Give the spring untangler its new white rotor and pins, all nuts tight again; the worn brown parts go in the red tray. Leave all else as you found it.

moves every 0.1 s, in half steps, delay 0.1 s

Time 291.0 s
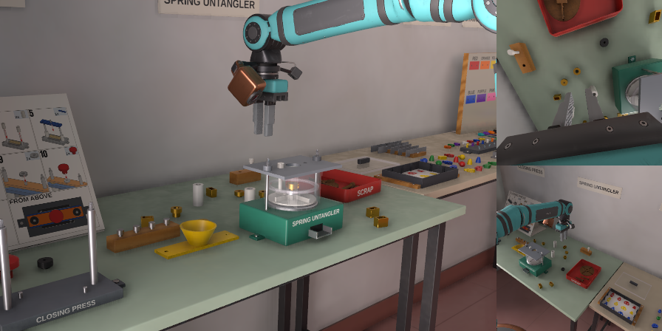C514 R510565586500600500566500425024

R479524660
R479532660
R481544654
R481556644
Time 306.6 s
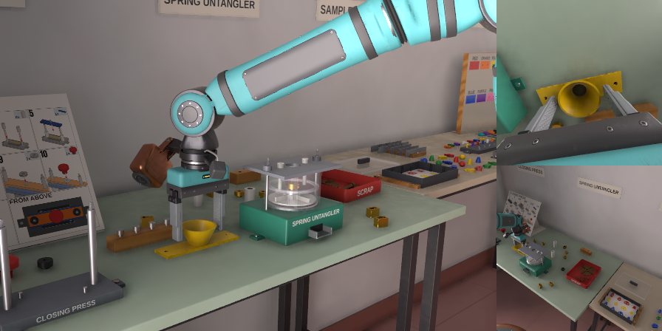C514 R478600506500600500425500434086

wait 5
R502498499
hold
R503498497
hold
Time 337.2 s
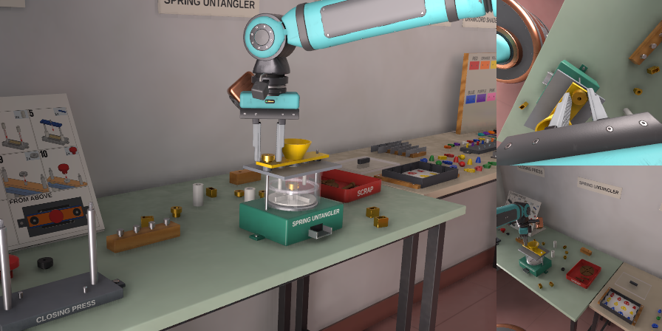C514 R511567521500600500400500492030

R502498499500352502500
R502498499500352502500
R502498499500352500500
R502498500500352500500
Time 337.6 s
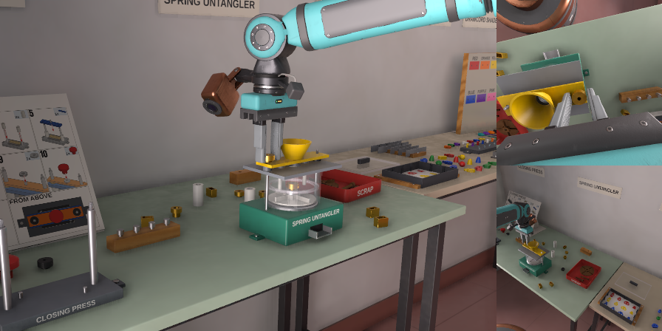C514 R511567521500600500434500425030

R502498500500352500500
R502496500500350500500
R502496500500350500500
R502496499500350500500
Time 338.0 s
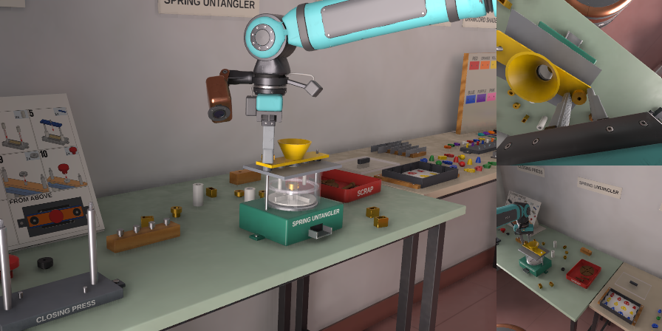C514 R511567521500600500505500400030

R502498499500352500500
R502498499500352500500
R502498500500358500500
R502498500500394498500
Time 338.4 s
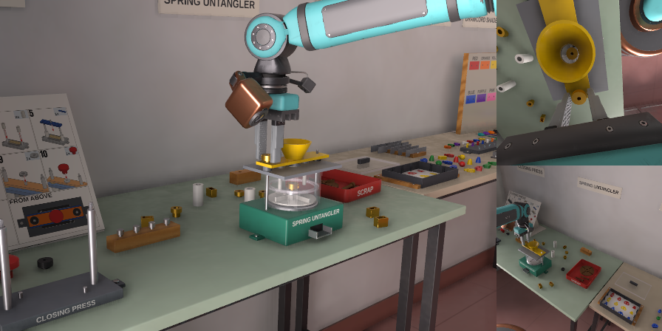C514 R511566521499600500573501432030

R502500500500444498488
R502500499499514498500
R502500499498574500500
R502500499498618500500
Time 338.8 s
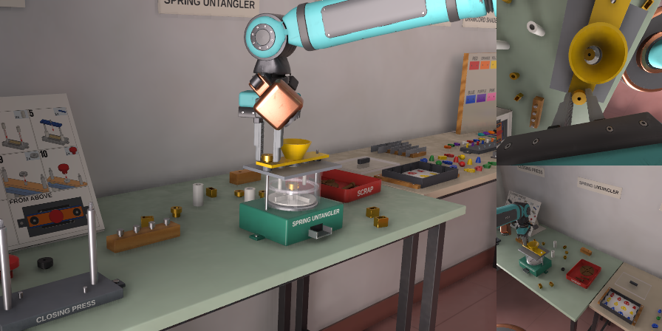C514 R511566521500600500595500467024

R502500499500638500492
R502498499500646500500
R502498499500648500500
R502498499500650500500
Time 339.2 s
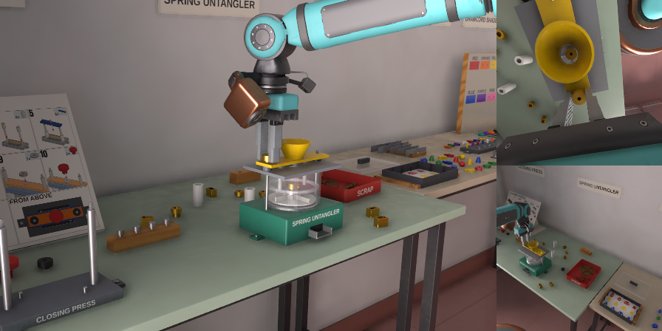C514 R511567521500600500557500418024

R502498500500650500500
R502498500500650500500
R502498500500648500500
R502498500500648500500
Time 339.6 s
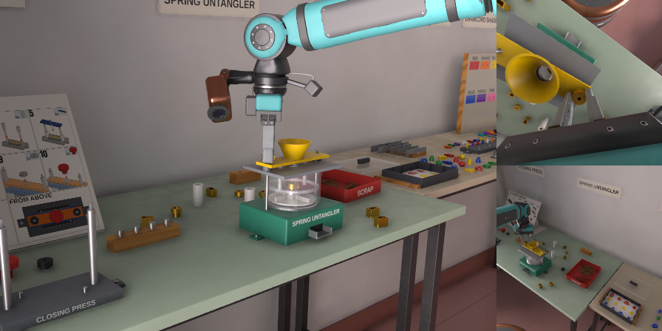C514 R511567521500600500483500401024

R502498500500648500500
R502498500500650500500
R502498500500650500500
R502498500502650500500
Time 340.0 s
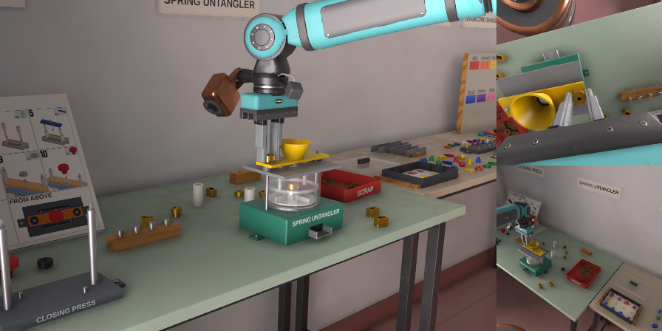C514 R511567521500600500419500441024

R502498500502648500500
R502498500502648500500
R502498500500648500500
R502498500500648500500
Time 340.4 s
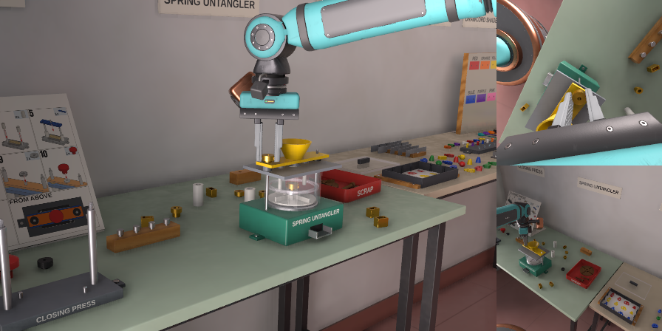C514 R511567521500600500400500504024

R502498500500648500500
R502498500500650500500
R502498500500650500500
R502498500500650500500
